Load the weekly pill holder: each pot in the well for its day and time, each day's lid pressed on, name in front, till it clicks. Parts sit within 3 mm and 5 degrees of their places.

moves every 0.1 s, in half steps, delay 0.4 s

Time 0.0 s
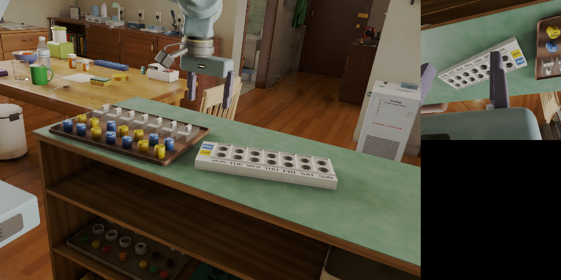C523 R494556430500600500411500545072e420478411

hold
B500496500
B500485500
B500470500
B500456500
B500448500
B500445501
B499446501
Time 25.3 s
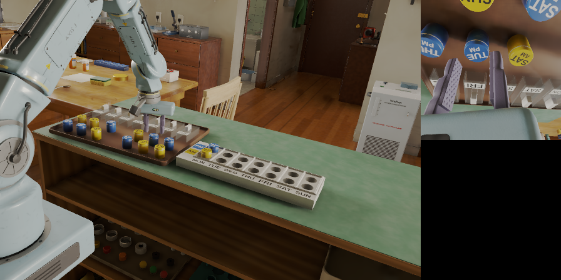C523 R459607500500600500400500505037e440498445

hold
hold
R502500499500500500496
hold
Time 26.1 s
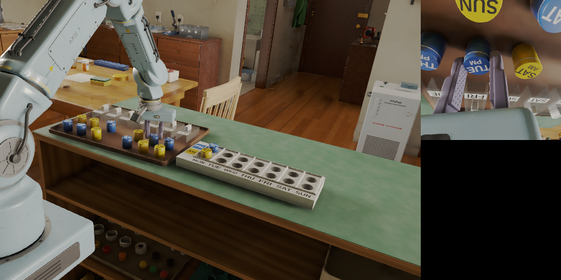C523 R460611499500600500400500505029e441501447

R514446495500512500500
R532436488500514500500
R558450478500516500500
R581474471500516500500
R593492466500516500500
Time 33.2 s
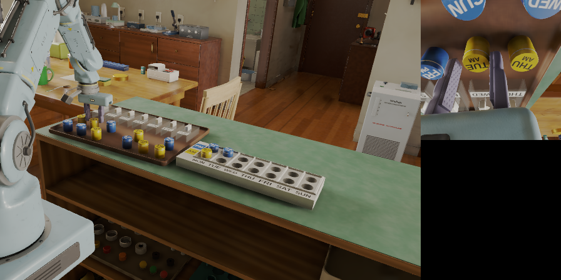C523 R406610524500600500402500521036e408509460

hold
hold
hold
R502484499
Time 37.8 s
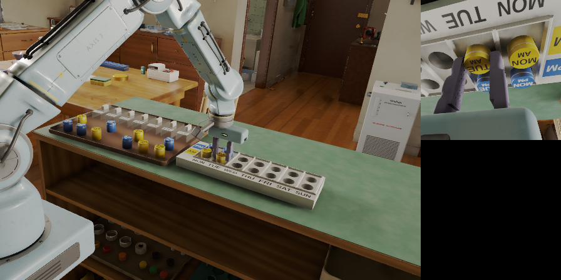C523 R512608470500600500411500546029e467502431

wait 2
R498484501
R491468505
R461466516
R429476528
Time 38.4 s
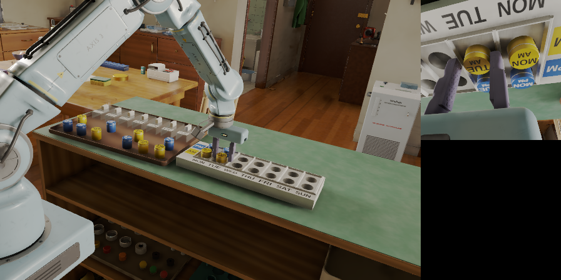C523 R512609470500600500411500546037e467502431

R408488538
R403498537500502500500
R401502539
R398502541
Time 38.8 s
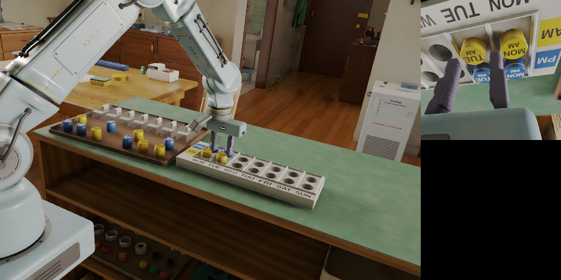C523 R509604471500600500411500546037e463498430

R398502541
R398504541498502501500
R401504539
R400502540
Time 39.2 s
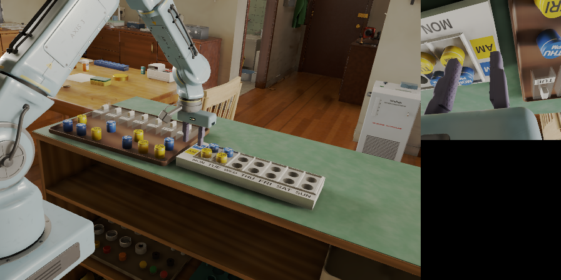C523 R488602479500600500411500546037e451494434

R400502540
R400504540501502502500
R400504540
R401502539
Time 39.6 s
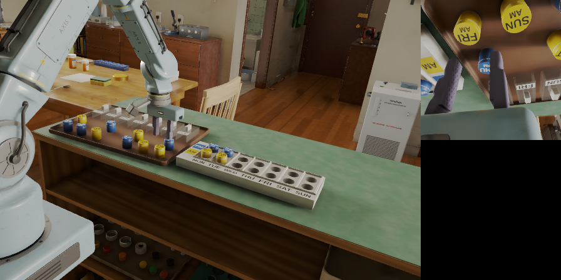C523 R465603487500600499412500547037e438492439

R398502539
R400502540500502500500
R400504540
R400504540
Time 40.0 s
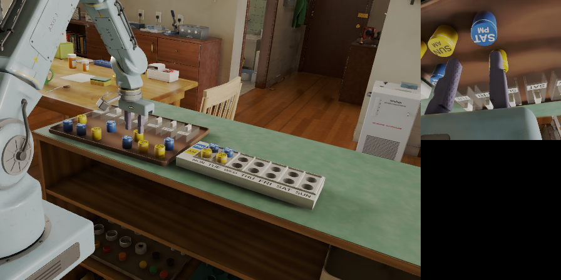C523 R443603496500600500412500548037e426492443

R401502539
R400502540
R401504539500502500500
R405504538
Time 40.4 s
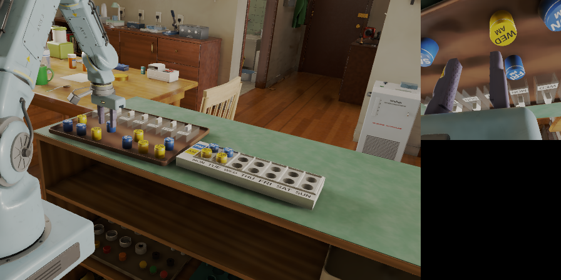C523 R420604504500600500413500549037e412495447

R427502529
R456500517
R480500507
hold
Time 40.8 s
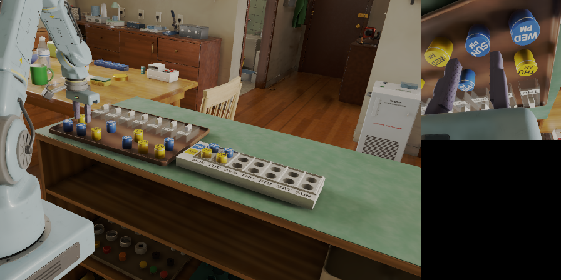C523 R398605512500600500413500550037e400500451

hold
R503500500
hold
hold
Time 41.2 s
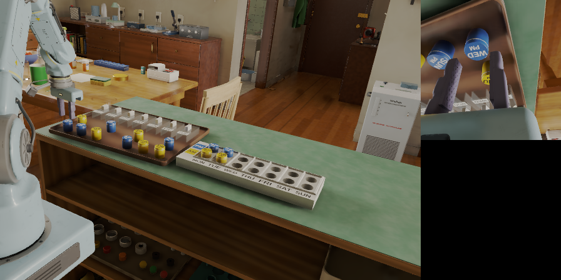C523 R386605517500600500413500550037e393504453

hold
R503500500
hold
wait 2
R499516498
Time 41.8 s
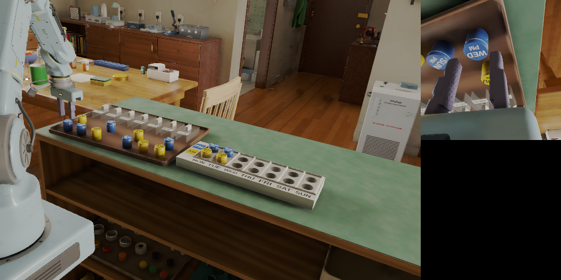C523 R387605517500600500413500550037e393504453

R500530497
R503530497
R504520499500500500489
R503512497
hold
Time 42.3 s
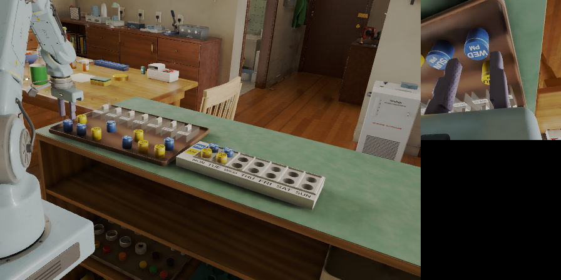C523 R387606517500600500413500550037e393504453

R502502499
hold
R502502499500500500496
hold
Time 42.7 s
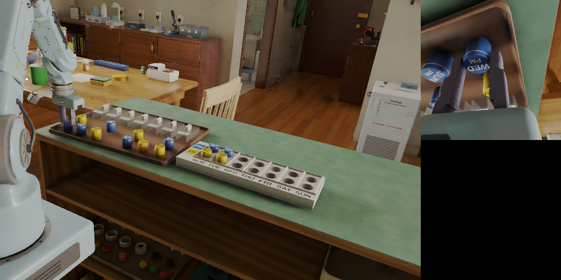C523 R388611516500600500413500550029e394506455

R500500500
R500484500
R504462499
R525440492
R552436484500498500500
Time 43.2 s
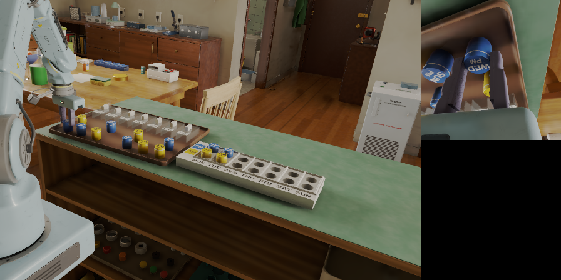C523 R388611516500600500413500550029e394506455

R581448474
R598470470
R607488467e549474481
R606494466
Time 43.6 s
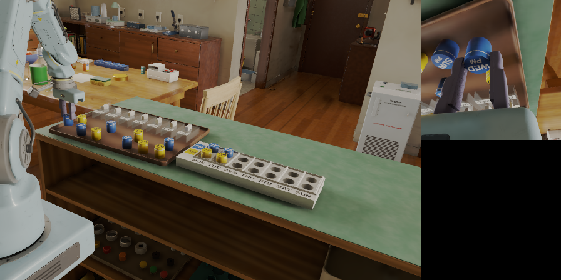C523 R390604515500600500413500550029e395502452

R604496464500498500500
R607500465
R609500466
R607500467
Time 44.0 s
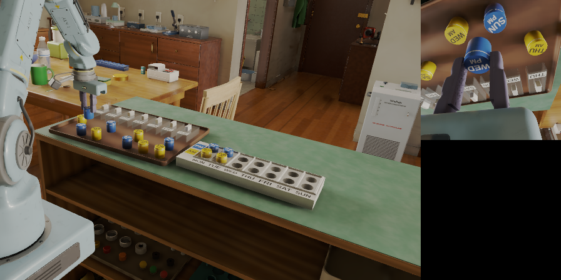C523 R410596509500600500413500549029e406494446

R606500466
R606500466499498498500
R606500466
R606500466
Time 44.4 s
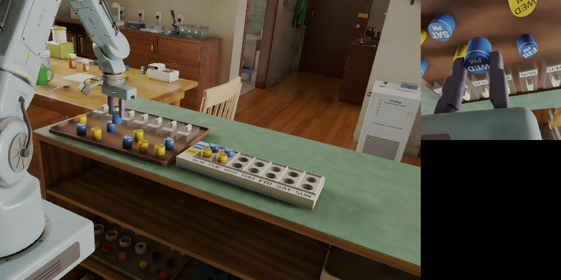C523 R434595502499600500412499548029e419491443

R609500466
R609500466
R609500466
R606500466
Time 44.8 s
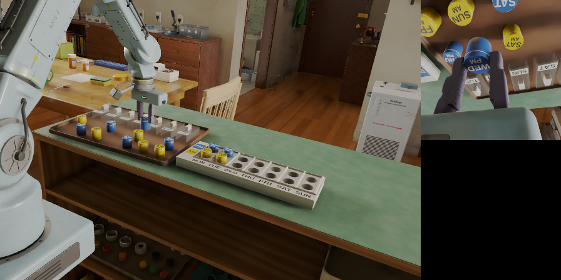C523 R457595495500600500412500547029e431491440

R607500465502498499500
R606500466
R604502467
R606504466
